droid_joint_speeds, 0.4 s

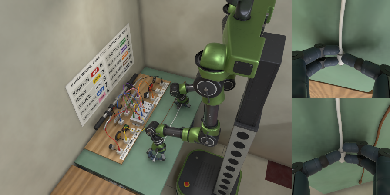R joints -18 -10 88 -5 -112 26, 339 -200 -6, 18 -32 -93, 98 0 19, 3, tips 0 -9 126, 12 10 130, -12 12 131. L joints 3 -12 90 -18 -108 2, 336 308 -6, 17 32 -93, -99 5 -16, 3, tips 0 9 126, 12 -11 130, -12 -11 131. Torso joints 766. Base. Camera -56 1001 1390, 35 -60 -72, -90 -44 -7

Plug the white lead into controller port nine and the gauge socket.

[0.13, -0.19, 0.57, 0.36, 0.04, 0.16, 1.00, 0.000, -0.010, 0.010, 0.000, 0.009, 0.005, 0.000, 0.009, 0.007, 0.18, -0.17, 0.55, 0.46, -0.05, 0.15, 1.00, 0.000, 0.009, 0.009, 0.000, -0.009, 0.006, 0.000, -0.008, 0.008, 0.000, 0.000, 0.000, 0.000]
